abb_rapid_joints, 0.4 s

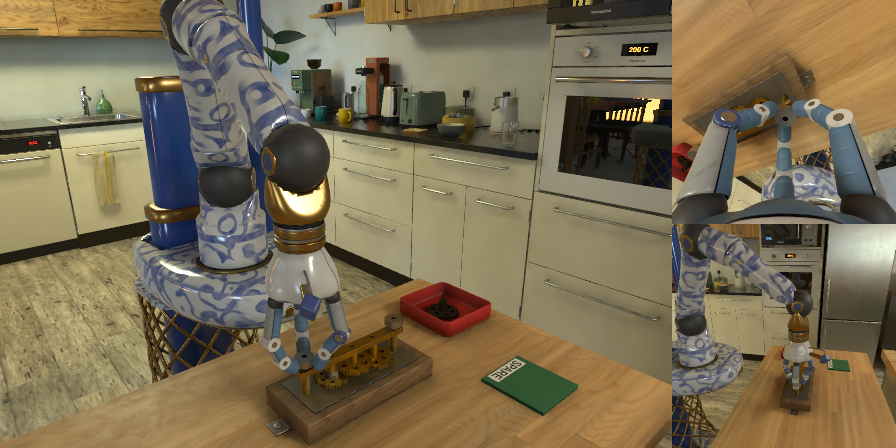R joints 41 29 29 101 -17 55 146, 495 -145 938, 0 0 -100, -88 -48 0, 20, tips 0 -17 147, 16 10 147, -16 10 146. Torso joints 509. Base. Camera 932 -462 1288, -72 62 -31, 65 76 -2
MoveAbsJ [41.1,28.6,29.3,101.4,-16.7,54.5,146.5], vmax, fine, tool0;
g_MoveTo 20.4;
Set_thumb [0.0,-17.3,146.7];
Set_index [16.3,9.6,146.8];
Set_middle [-15.7,9.6,146.1];
Set_torso [508.9];
Set_base [0.0,0.0,0.0];

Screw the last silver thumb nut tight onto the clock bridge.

MoveAbsJ [41.2,28.6,29.5,101.3,-16.7,54.6,145.9], vmax, fine, tool0;
g_MoveTo 22.5;
Set_thumb [0.0,-19.2,146.7];
Set_index [17.6,10.3,146.9];
Set_middle [-17.0,10.3,146.3];
Set_base [0.0,0.1,0.0];
